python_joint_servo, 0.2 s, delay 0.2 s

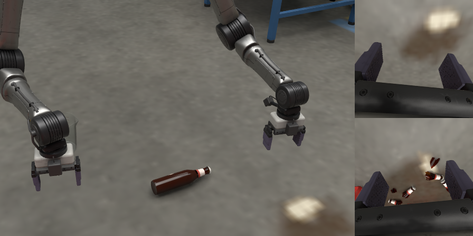R joints 5 17 -26 91 18 -88 25, 400 -206 321, 0 0 -100, 0 100 0, 94. L joints -7 27 9 83 28 -81 -11, 338 485 304, 0 0 -100, 0 100 0, 94. Torso joints 32. Base. Camera 1311 -131 1109, -80 22 -55, 24 97 4
right.servo_j([0.088, 0.302, -0.446, 1.591, 0.309, -1.542, 0.432])
right.gripper.move(0.094)
left.servo_j([-0.125, 0.469, 0.157, 1.446, 0.488, -1.407, -0.199])
left.gripper.move(0.094)
torso.move(0.032)
base.move(0.000, 0.000, 0.000)

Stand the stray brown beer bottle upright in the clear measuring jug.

right.servo_j([0.086, 0.304, -0.446, 1.594, 0.310, -1.542, 0.431])
left.servo_j([-0.192, 0.450, 0.111, 1.509, 0.474, -1.364, -0.248])
